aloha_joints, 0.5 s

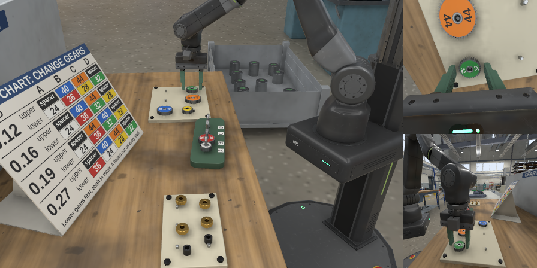R joints 48 43 81 0 56 74, 363 -439 34, -1 0 -100, 84 -54 0, 52. Torso joints 393. Camera 924 622 529, -43 -75 -50, -87 49 0
[0.842, 0.753, 1.413, -0.006, 0.977, 1.300, 0.47, 0.393]

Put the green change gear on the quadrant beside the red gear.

[0.842, 0.765, 1.417, -0.006, 0.959, 1.300, 0.31, 0.393]
